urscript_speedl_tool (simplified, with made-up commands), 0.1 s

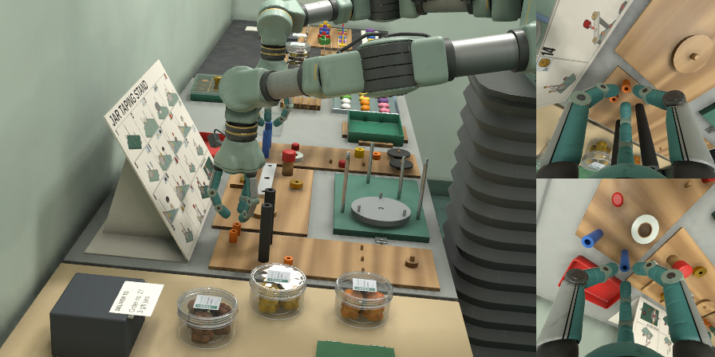R 36 576 1794, 0 100 -1, 8 -1 -100, 25, tips 0 -21 147, 18 10 147, -18 10 147. L -22 624 1361, 0 100 0, 40 0 91, 24, tips 0 20 147, 17 -10 147, -17 -10 147. Base. Camera 1462, 2 38 93, 100 -6 0

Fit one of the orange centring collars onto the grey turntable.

right: speedl(in_tool([0.000, 0.000, 0.000, 0.00, 0.00, 0.00]), a=5)
right: rq_move(209)
right: set_thumb([0.000, 0.000, 0.000])
right: set_index([0.000, 0.000, 0.000])
right: set_middle([0.000, 0.000, 0.000])
left: speedl(in_tool([0.000, 0.000, 0.000, 0.00, 0.00, 0.00]), a=5)
left: rq_move(211)
left: set_thumb([0.000, 0.000, 0.000])
left: set_index([0.000, 0.000, 0.000])
left: set_middle([0.000, 0.000, 0.000])
set_base([0.000, 0.000, 0.00])
